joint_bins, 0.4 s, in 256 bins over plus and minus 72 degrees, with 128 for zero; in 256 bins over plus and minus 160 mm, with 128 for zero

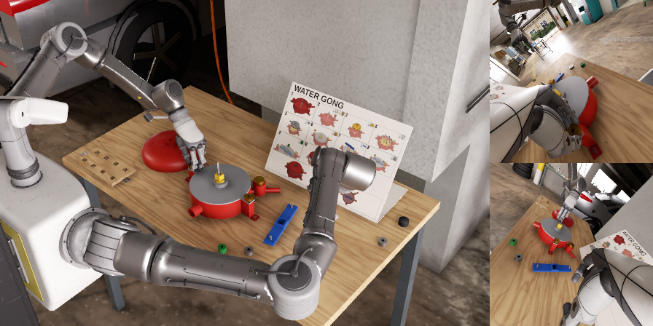R joints 47 78 -33 99 112 -73 -39, 613 -401 174, 0 1 -100, 39 92 0, 24, tips 15 23 122, 17 78 124, 7 47 80, -11 44 72. L joints 106 47 -137 91 6 36 70, 616 99 80, 1 0 -100, 12 99 0, 18, tips 16 -33 134, 26 -67 135, 7 -68 135, -11 -46 60. Torso joints 676. Base. Camera -378 -1061 1273, 57 54 -62, 66 -75 -3

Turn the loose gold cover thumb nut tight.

128 128 128 128 128 128 128 59 128 128 128 128 128 128 128 128 128 128 128 128 115 111 148 85 89 193 93 8 128 128 128 128 128 128 128 128 128 128 128 128 127 128 128 128
